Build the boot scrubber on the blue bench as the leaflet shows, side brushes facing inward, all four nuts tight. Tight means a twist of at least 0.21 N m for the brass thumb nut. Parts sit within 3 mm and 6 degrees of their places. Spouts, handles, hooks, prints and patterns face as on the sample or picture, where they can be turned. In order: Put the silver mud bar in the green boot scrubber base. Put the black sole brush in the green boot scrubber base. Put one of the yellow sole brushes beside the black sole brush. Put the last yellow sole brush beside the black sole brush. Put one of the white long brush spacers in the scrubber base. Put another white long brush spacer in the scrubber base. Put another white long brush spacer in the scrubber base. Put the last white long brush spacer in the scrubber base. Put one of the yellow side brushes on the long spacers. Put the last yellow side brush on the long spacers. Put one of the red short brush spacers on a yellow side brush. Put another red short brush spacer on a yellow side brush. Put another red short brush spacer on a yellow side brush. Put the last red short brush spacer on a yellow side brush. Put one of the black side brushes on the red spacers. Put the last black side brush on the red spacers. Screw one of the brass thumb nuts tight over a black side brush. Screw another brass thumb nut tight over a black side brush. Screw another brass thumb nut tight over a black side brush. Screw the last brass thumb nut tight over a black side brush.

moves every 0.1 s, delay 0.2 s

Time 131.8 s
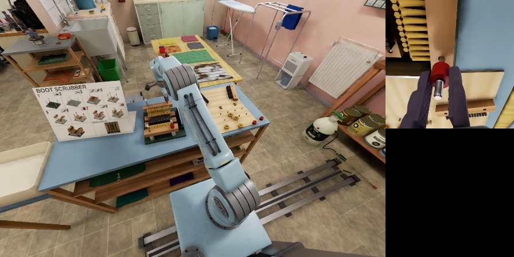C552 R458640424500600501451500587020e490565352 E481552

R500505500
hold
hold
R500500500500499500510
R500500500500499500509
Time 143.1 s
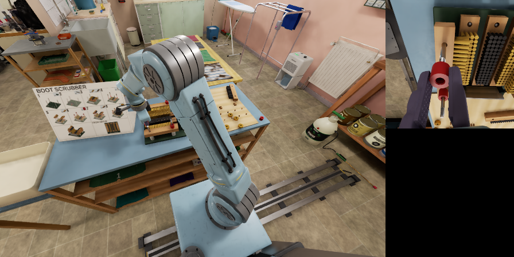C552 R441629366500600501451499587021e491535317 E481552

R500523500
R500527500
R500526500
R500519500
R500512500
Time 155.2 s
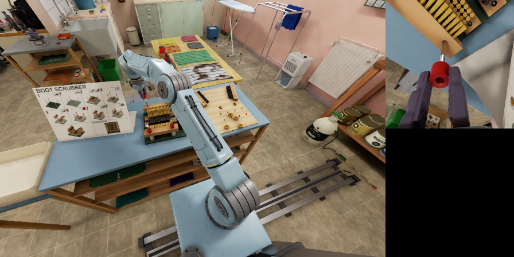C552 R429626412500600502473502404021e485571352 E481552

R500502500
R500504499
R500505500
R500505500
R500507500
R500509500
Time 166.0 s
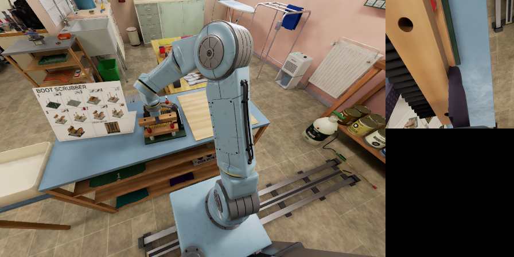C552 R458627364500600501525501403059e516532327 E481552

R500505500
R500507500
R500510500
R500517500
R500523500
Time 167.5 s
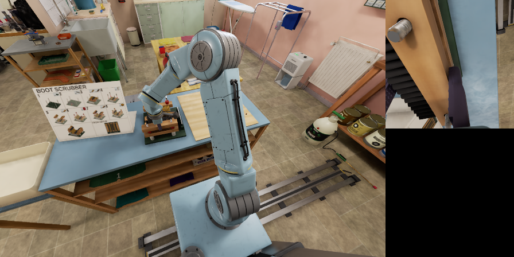C552 R458640364500600501525501403066e512536333 E481552

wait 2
R500488499
R501474499500500500504
R506464503500503500500
R513462510500506501500
R524476521500512501500e520492493
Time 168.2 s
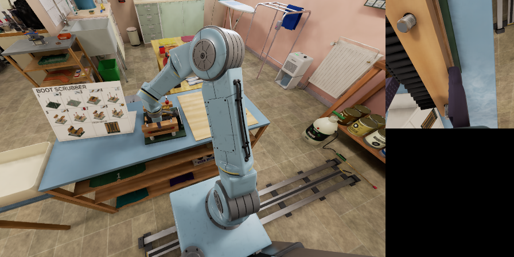C552 R458634363500600501525501403068e514534330 E481552

R533494529499517502500
R537506534499518502500
R538509534500519502500
R538510533500519502500
R538510534500519502500
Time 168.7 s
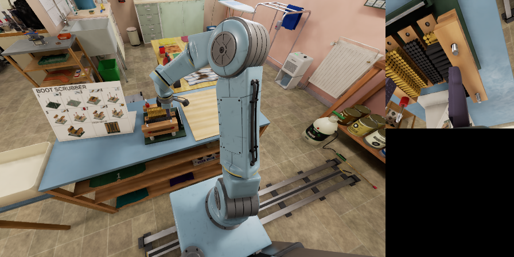C552 R472625375497600501501501400070e524531328 E481552

R539509534501519502500
R538510534501519502500
R538510534501519502500
R538509534501519501500
R537509533501518501500
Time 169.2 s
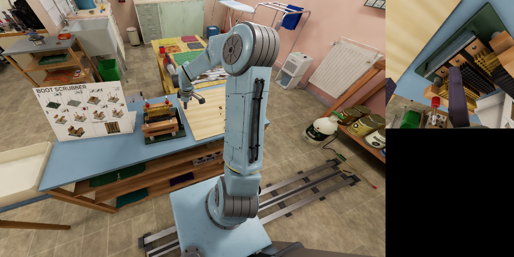C552 R494630394494600503465501406070e532535335 E481552

R538510533502518502500
R539510534502519502500
R539509534502519501500
R537509534502519501500
R537509533502519501500
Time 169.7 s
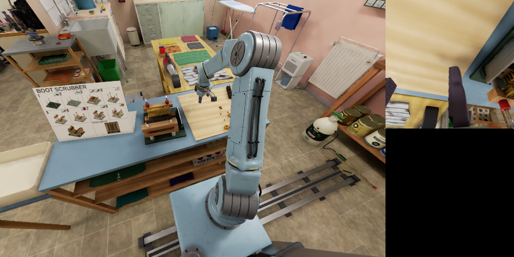C552 R515635413492599508434501425070e540541343 E481552

R538510533502519501500
R539510534502519501500
R539509534502518501500
R538509534502518501500
R539510534502519501500e513528519
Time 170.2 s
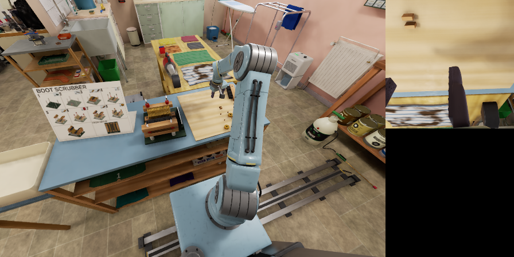C552 R536641431494599514412501453070e546551353 E481552

R539510534502519500500e513531519
R538511533502519500500
R535514531503518500500
R525517522502512500500
R513517512501506500500
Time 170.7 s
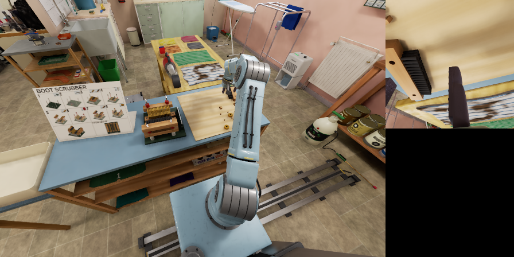C552 R558646450499598519401501487070e552568364 E481552

R506511505
hold
R500499500
hold
R500500502501500500500
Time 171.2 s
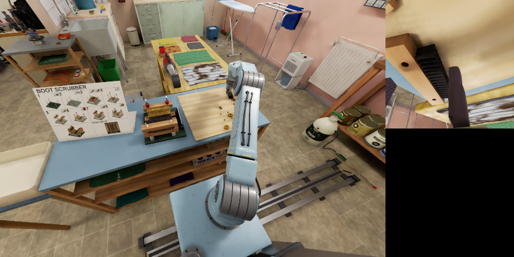C552 R566653456501598521400501500070e554578369 E481552

R502501511503500500500
R505502522506500500500
R507505531508500500500
R508506535509500500500
R506512527508500500500
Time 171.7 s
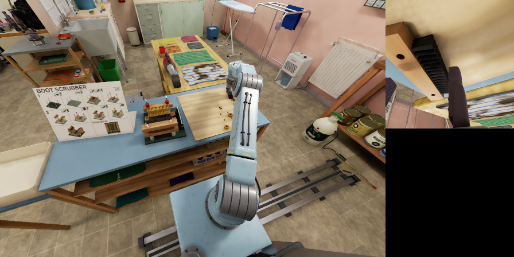C552 R567653461501597525400501500070e555583370 E481552

R503519513
R502518504
R501516501
R502510500
R503504500
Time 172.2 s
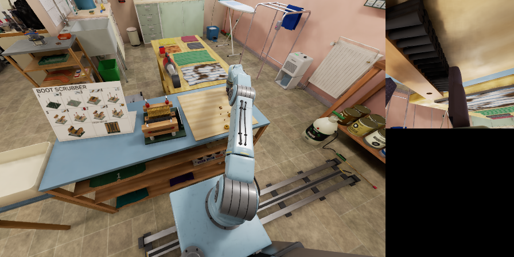C552 R569660472501594535400501499070e555599375 E481552

R502501500
hold
hold
R500500500500500500460
R500500500500500500460
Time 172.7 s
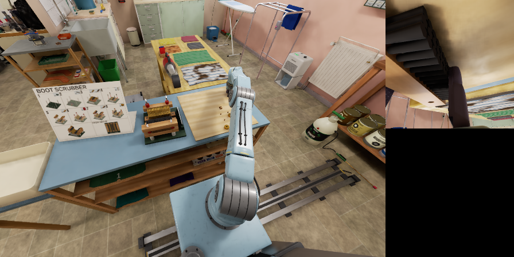C552 R570663472501594535400501500070e556600375 E481552

R500500500500500500460
R500500500500500500460
R500500500500500500490
R500500500500500500490
R500500500500500500490
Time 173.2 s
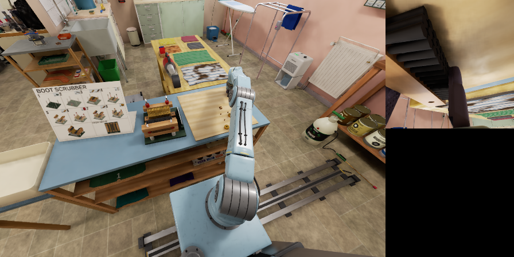C552 R570663472501594535400501500059e556600375 E481552

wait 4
R500491500
R497482499500499500500
R486477493500494500500
R474478486500489500500
R464479481500485500500
R456481477500482500500
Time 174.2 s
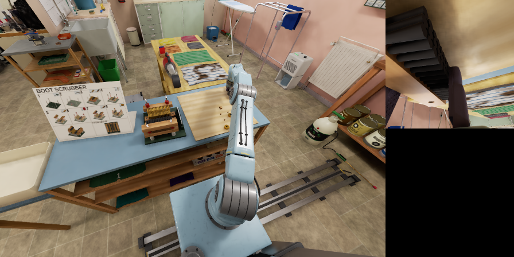C552 R567657471499594535400501496059e555594374 E481552

R453483476500481500500
R454483476500480500500
R454483476500480500500
R454483476500481500500
R453483476500480500500
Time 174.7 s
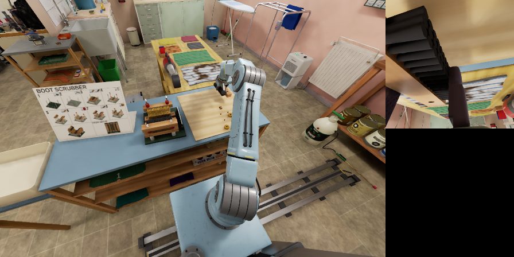C552 R544647459488594533407501463059e552571366 E481552

R453483475499480500500
R454483475499481500500
R453483475500480500500
R455484476500481500500
R455484476500481500500
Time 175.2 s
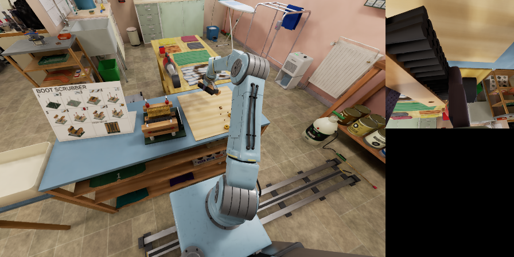C552 R518638445477594526427501431059e546559359 E481552

R453483475500480500500e491492494
R455483476500481500500
R455483476500481500500
R453482475500480500500
R455483475500481500500
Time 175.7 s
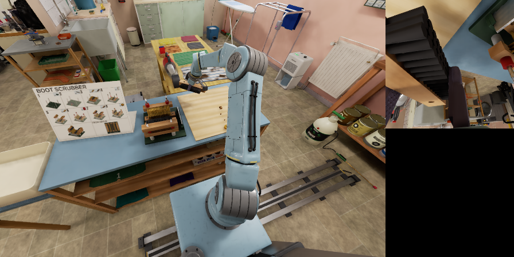C552 R493629432470594516457502410059e540553355 E481552

R456484476500481500500
R454483475500480500500
R454483475499480500500
R454485475499481500500
R456489476500481500500
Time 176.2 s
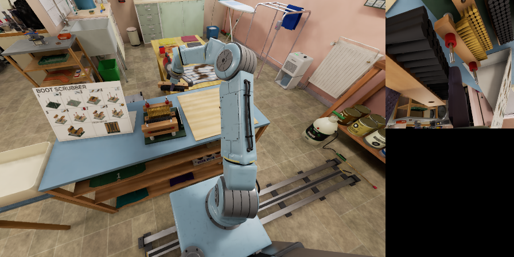C552 R468619419467594504493502400059e531551353 E481552

R465507481500485501500
R478526488500491501500
R490530494500495500500
R497522498
R500512500
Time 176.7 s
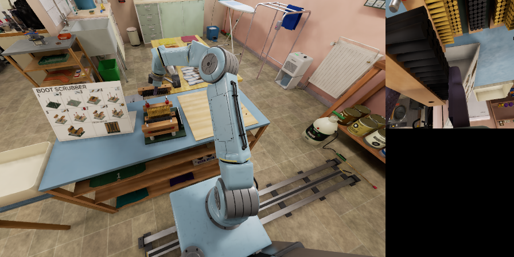C552 R447621408467594493523501403059e520555355 E481552

hold
R501499500
hold
hold
hold
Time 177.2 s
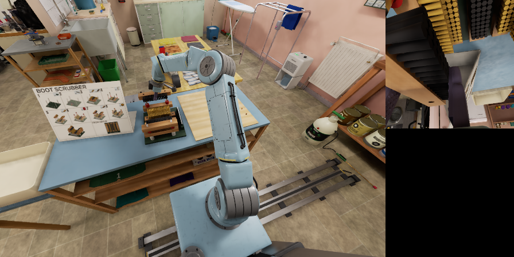C552 R446627407467594493525501403059e519557357 E481552

R500501500
R500503500
R500505500500500501500
R500505500
R500506500
R500510500
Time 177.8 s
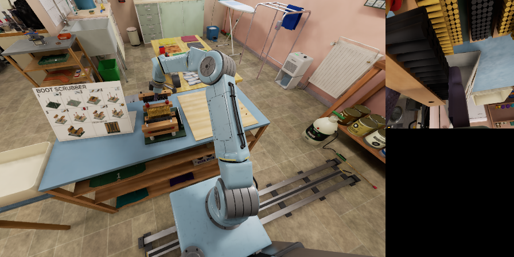C552 R446628407467594493525501403059e520557357 E481552

R500518500
R500523500
R500520500
R500513500
hold
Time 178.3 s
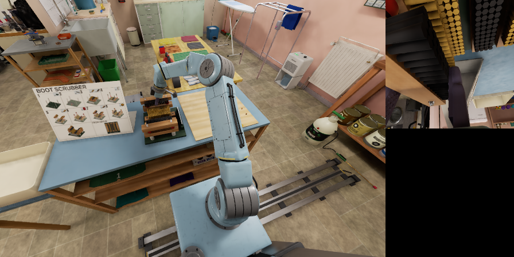C552 R446637407467594492525501403059e519560359 E481552

R500501500
hold
hold
R500501500500500500510
R500501500500500500507
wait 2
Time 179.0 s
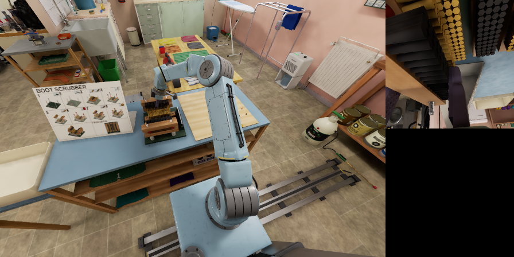C552 R446639407466594493525502403060e519561360 E481552

hold
hold
R500487499
R502473498500500499475
R510463496
R520463495500501498500
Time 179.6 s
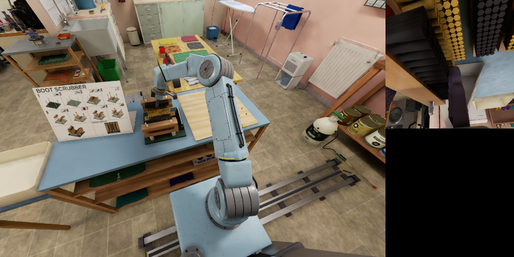C552 R446639407467594493525501403066e519560359 E481552

R536479491501502497500
R547497488501503496500
R553508487501503495500e531482485
R552511487501502495500
R551511487500502495500
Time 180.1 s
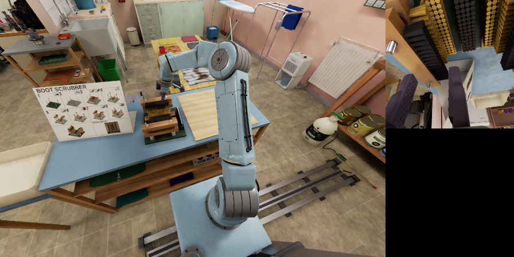C552 R461625403471595495522502402041e529548350 E481552

R551511488500503495500
R552511488501503495500
R553511487501502495500
R553510487501502495500
R552510487501503495500
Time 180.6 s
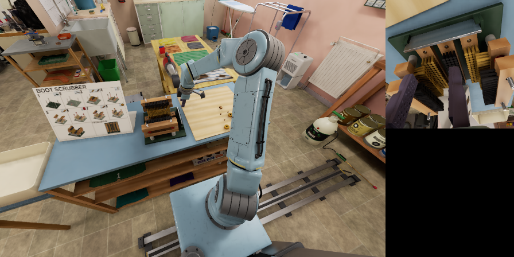C552 R490631396480598498517501402041e543540341 E481552

R552511487500503495500
R552511487500502495500
R551511487500502494500
R552510487501503494500
R552511487501503495500
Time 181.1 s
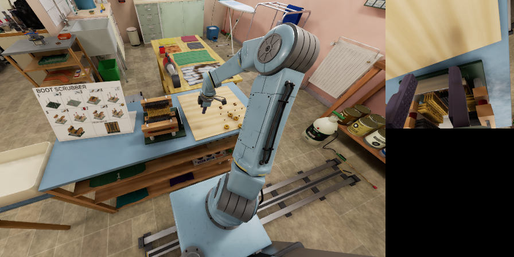C552 R519637388488599500513501401041e553535332 E481552

R552512487500503495500
R548518488500502495500
R542525490500502496500
R526528493
R510524498500500499500
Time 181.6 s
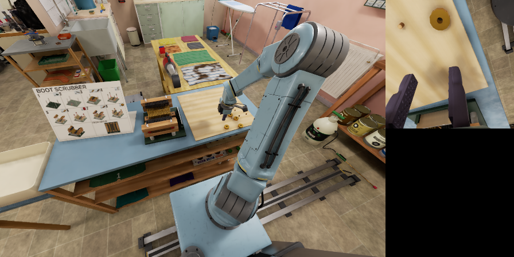C552 R547644381498600501508501400041e560533327 E481552

R502515500
hold
hold
hold
R499508500
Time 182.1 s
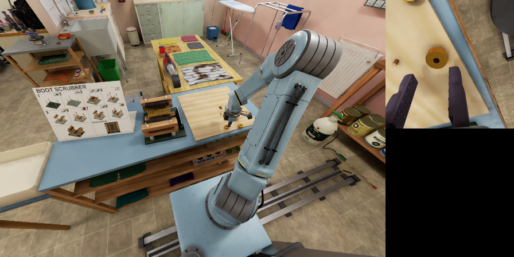C552 R554654379500600501507501400041e564537332 E481552

R499516500
R499520501
R500519500
R500515500
R500510501
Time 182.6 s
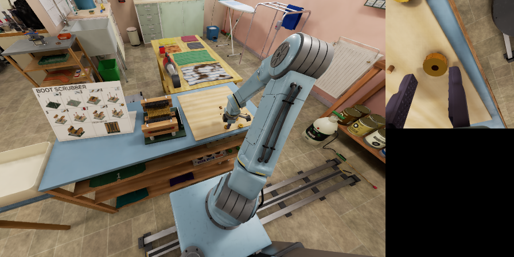C552 R554659379500600501507501400041e564540336 E481552

R500505502
R500501503
R500500502
hold
R500500500500500500460
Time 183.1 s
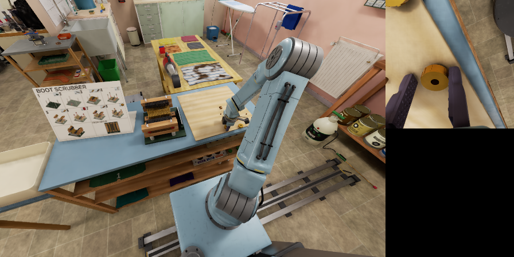C552 R554664380500600501507501400041e563543339 E481552

hold
hold
hold
hold
hold
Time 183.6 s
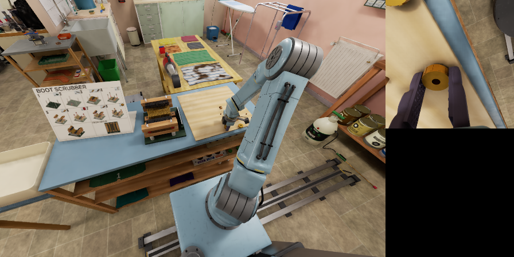C552 R554664380500600501507501400029e563543339 E481552

R500491500
R497482500500499500500
R486476498500491500500
R473474497500482500500
R461474496500475500500
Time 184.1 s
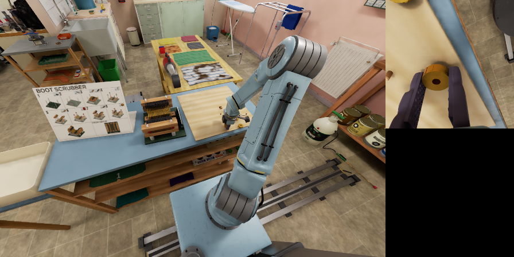C552 R553660380500600501508501400029e563541337 E481552

R454475495500471500500
R452476495500469500500
R452476495500469500500
R452476495500469500500
R454476495500470500500
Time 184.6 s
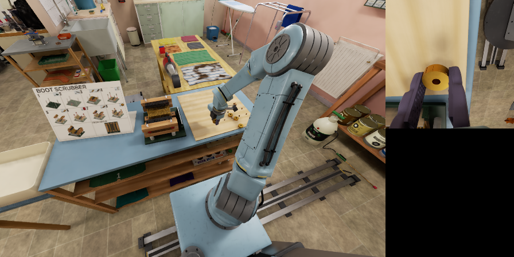C552 R532646378501600501552501415029e555534330 E481552

R452476495499469500500
R452476495499469500500e491499502
R453477495500470501500
R454477495500470501500
R452476495500469500500
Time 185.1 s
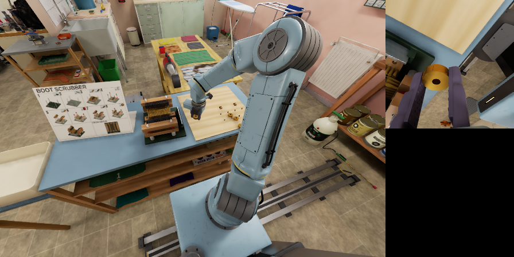C552 R508634376501600501589499454029e548531328 E481552

R453478495500469500500
R459490496499473500500
R466503497499478500500
R481513499500488500500
R494517499
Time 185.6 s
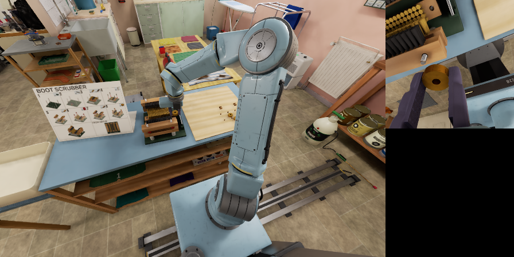C552 R481622373500600501599499514029e540533333 E481552

R500512500
hold
hold
hold
R501502499
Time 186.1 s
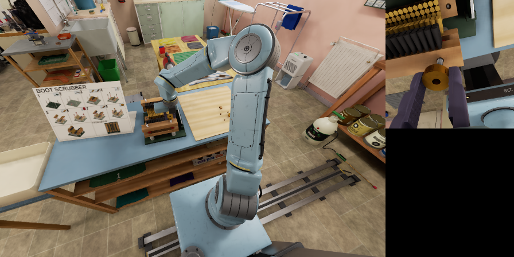C552 R476628373500600501597499525029e537537338 E481552

R501504499
R500505500
R500505500
R500506500
R500508500
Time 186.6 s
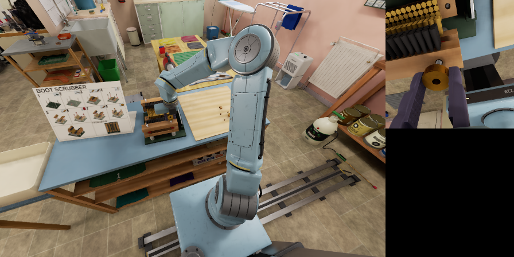C552 R476630372500600501597499525029e537537338 E481552

R500508500
R500505500
R500503500
hold
hold
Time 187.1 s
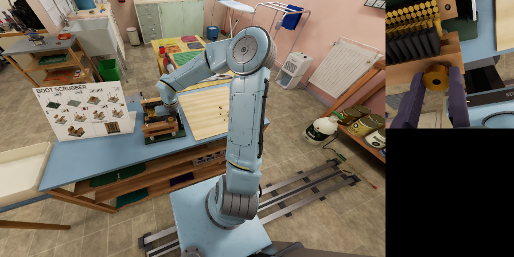C552 R476633372500600501597499525028e536538340 E481552

R500501499500512500500
R500501498500525500500
R499500496500538500500
R499500495500548500500
R498500494500552500500
R497500494500553500500
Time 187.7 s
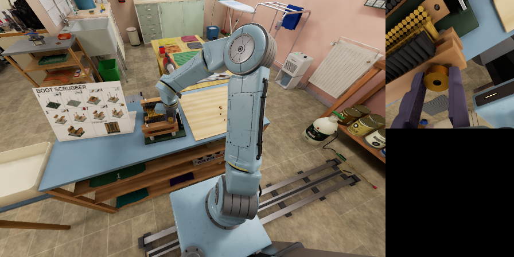C552 R476633371500600501598500481027e534536337 E481552

R495500495500553500500e486494490
R494500496500553500500e487496491
R493500497500554500500
R493500499500556500500
R493500500500555500500
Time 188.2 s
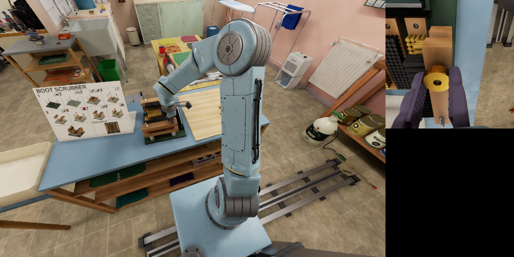C552 R474633368500600501536501407027e526532331 E481552

R493500502500555500500
R493500503500554500500
R494500504500555500500
R495500506500556500500
R496500507500555500500
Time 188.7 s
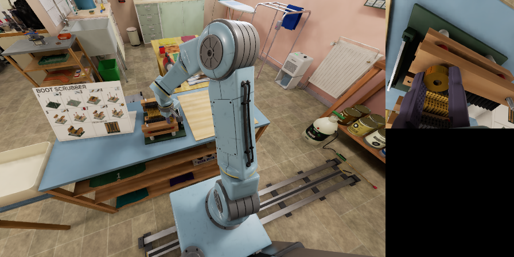C552 R470633369500600501436501423027e518531326 E481552

R497500507500556500500
R499500508500555500500
R500500508500555500500e491501498
R502500508500556500500
R503500507500555500500
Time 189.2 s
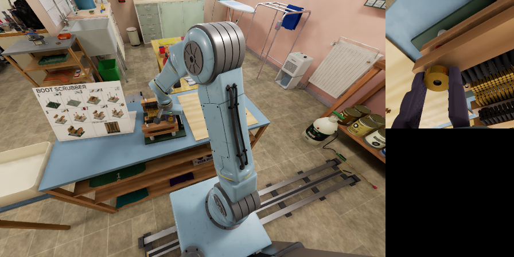C552 R469633372500600501402500518027e510531323 E481552

R504500506500554500500
R506500505500555500500
R506500504500556500500
R507500502500555500500
R507500501500556500500
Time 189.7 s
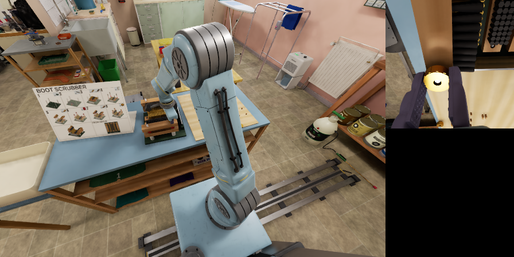C552 R471633375500600501466499594027e505531320 E481552

R507500499500556500500
R507500498500555500500
R506500496500555500500
R505500495500556500500e491499491
R504500495500548500500e488501489
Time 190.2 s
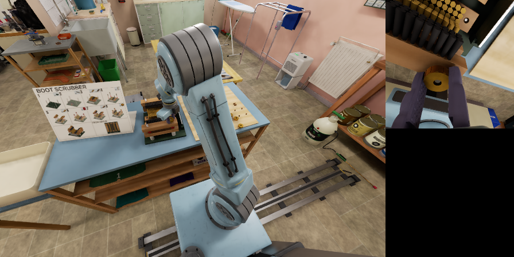C552 R475633374500600501565499576027e499531315 E481552

R502500496500535500500e481504487
R501500498500520500500e484504490
R501500499500507500500
hold
R500500500500500500500
